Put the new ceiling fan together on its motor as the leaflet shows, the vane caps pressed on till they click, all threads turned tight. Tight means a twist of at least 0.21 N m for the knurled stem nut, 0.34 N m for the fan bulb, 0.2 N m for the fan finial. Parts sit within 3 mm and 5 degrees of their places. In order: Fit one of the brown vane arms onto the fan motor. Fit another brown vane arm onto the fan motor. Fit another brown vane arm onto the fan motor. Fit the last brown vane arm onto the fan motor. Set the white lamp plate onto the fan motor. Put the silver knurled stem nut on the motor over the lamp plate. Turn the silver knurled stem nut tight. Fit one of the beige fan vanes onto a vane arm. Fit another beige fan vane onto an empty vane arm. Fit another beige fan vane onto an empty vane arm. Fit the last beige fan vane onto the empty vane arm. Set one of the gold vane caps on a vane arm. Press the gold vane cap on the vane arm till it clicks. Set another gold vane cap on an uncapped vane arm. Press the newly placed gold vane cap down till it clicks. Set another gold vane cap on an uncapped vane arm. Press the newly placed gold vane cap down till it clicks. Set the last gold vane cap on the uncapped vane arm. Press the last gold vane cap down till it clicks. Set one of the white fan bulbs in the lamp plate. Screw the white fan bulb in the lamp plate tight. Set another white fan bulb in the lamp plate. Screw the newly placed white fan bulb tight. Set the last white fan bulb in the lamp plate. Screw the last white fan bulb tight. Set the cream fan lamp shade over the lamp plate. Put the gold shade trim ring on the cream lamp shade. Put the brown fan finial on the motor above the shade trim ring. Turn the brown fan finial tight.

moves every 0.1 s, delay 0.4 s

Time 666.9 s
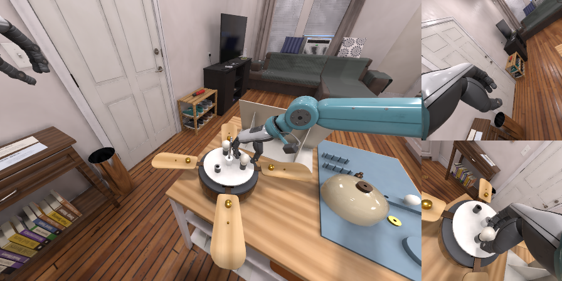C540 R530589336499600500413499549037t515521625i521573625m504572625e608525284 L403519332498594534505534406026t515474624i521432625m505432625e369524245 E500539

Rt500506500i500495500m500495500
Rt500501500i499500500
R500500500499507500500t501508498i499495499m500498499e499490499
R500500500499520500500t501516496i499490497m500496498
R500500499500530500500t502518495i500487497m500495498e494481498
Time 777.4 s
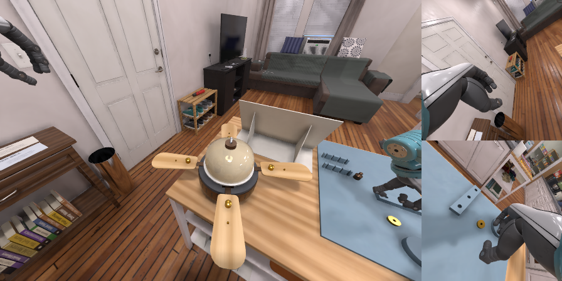C540 R651612308491600501580508440027t516518606i516576608m506543574e632543253 L403519332498594534505534406026t515474624i521432625m505432625e369524245 E500539

R501508500
R500502500500500500500
hold
hold
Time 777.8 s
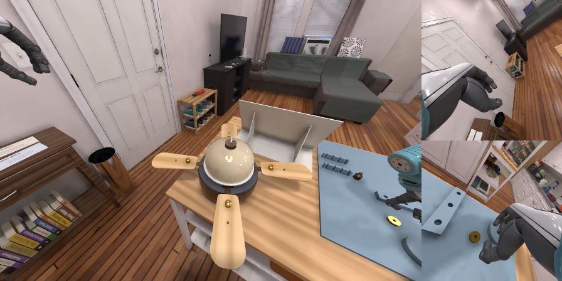C540 R659620301501600500569500427027t516518606i516576608m506543574e632546252 L403519332498594534505534406026t515474624i521432625m505432625e369524245 E500539

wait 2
R501506503e498498507
R503514505
R504521505
R504525503
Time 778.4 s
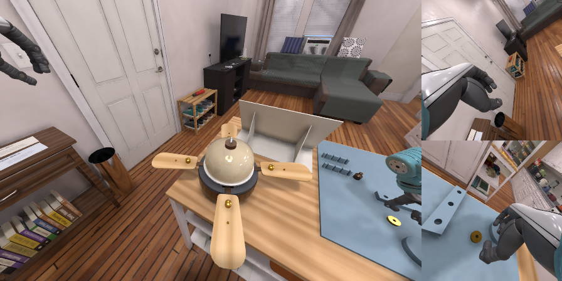C540 R659621301501600500569500427027t516518606i516576608m506543574e632546252 L403519332498594534505534406026t515474624i521432625m505432625e369524245 E500539

R502523501
R500517501
R500509500
R500503500
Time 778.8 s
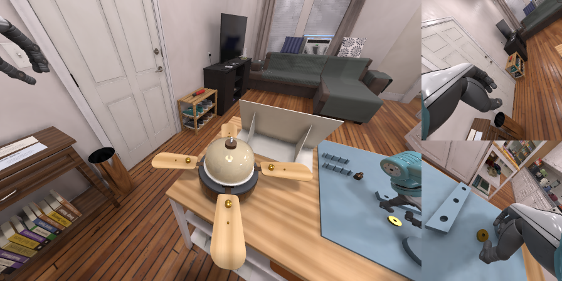C540 R660627302501600500568500427027t516518606i516576608m506543574e631546256 L403519332498594534505534406026t515474624i521432625m505432625e369524245 E500539

hold
hold
hold
R500501500
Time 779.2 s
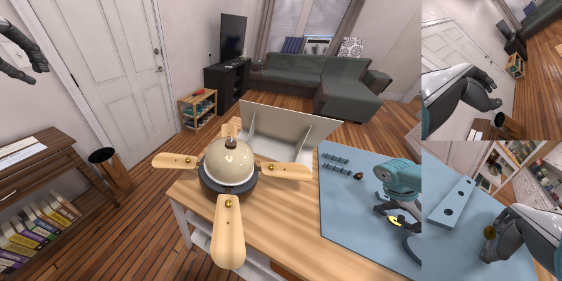C540 R661633303501600500569500427027t516518606i516576608m506543574e629549259 L403519332498594534505534406026t515474624i521432625m505432625e369524245 E500539

R500503500
R500505500
R500505500
R500500500
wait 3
